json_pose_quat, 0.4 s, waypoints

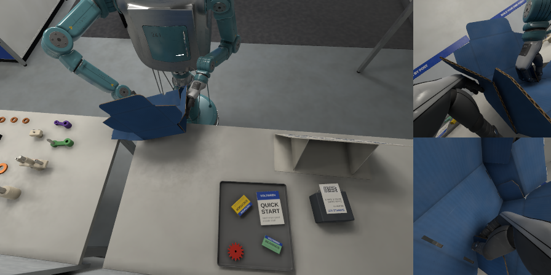R 473 -88 850, 34 -7 -94, 24 97 2, 0, tips 21 39 124, 20 52 122, 5 52 122. L 402 112 934, 48 -21 -85, -84 16 -52, 96, tips 15 12 123, 24 -96 127, 4 -107 125. Base. Camera 965 272 1791, -44 -7 -90, -7 100 -5
{"right": {"position": [0.473, -0.088, 0.850], "rotation": [0.175, 0.122, 0.977, -0.012], "gripper": 0.000, "thumb": [0.021, 0.039, 0.124], "index": [0.020, 0.052, 0.122], "middle": [0.005, 0.052, 0.122]}, "left": {"position": [0.402, 0.112, 0.934], "rotation": [0.128, -0.600, 0.752, -0.243], "gripper": 0.096, "thumb": [0.015, 0.012, 0.123], "index": [0.024, -0.096, 0.127], "middle": [0.004, -0.107, 0.125]}, "base": [0.000, 0.000, 0.000]}

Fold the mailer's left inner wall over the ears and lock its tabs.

{"right": {"position": [0.472, -0.087, 0.846], "rotation": [0.174, 0.121, 0.977, -0.012], "thumb": [0.018, 0.060, 0.114], "index": [0.020, 0.043, 0.118], "middle": [0.005, 0.052, 0.121]}, "left": {"position": [0.399, 0.115, 0.924], "rotation": [0.130, -0.598, 0.751, -0.248], "gripper": 0.084, "thumb": [0.015, 0.001, 0.124], "index": [0.022, -0.095, 0.125], "middle": [0.004, -0.095, 0.125]}, "base": [0.000, 0.000, -0.001]}
